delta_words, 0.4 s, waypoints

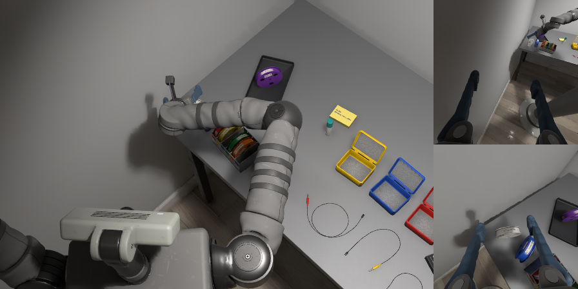R -270 1451 957, -3 68 73, 96 -20 22, 100. L -810 1233 414, 34 52 78, 89 10 -45, 124. Camera 1594, -9 88 47, 99 11 0

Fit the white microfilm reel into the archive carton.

R right 10 down 64 away 1 ccw 1
